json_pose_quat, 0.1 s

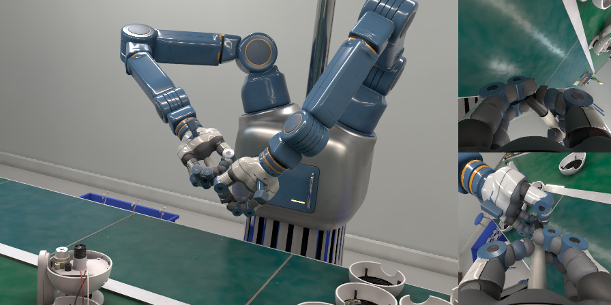R 478 -60 955, 36 77 -53, 55 -63 -55, 3, tips 0 -12 107, 15 7 110, -16 21 110. L 518 -8 912, 5 -65 -76, 55 -61 56, 2, tips 0 13 107, 15 -7 106, -16 -16 109. Camera 1521 415 1281, -89 -39 -24, -41 91 9
{"right": {"position": [0.478, -0.060, 0.955], "rotation": [0.386, -0.854, -0.186, -0.295], "gripper": 0.003, "thumb": [0.000, -0.012, 0.107], "index": [0.015, 0.007, 0.110], "middle": [-0.016, 0.021, 0.110]}, "left": {"position": [0.518, -0.008, 0.912], "rotation": [0.337, 0.895, 0.281, -0.076], "gripper": 0.002, "thumb": [0.000, 0.013, 0.107], "index": [0.015, -0.007, 0.106], "middle": [-0.016, -0.016, 0.109]}}

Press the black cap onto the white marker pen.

{"right": {"position": [0.478, -0.059, 0.955], "gripper": 0.000, "thumb": [0.000, -0.009, 0.105], "index": [0.015, 0.006, 0.109], "middle": [-0.015, 0.017, 0.107]}, "left": {"position": [0.519, -0.008, 0.912], "gripper": 0.000, "thumb": [-0.001, 0.004, 0.101], "index": [0.011, -0.008, 0.106], "middle": [-0.007, 0.000, 0.094]}}
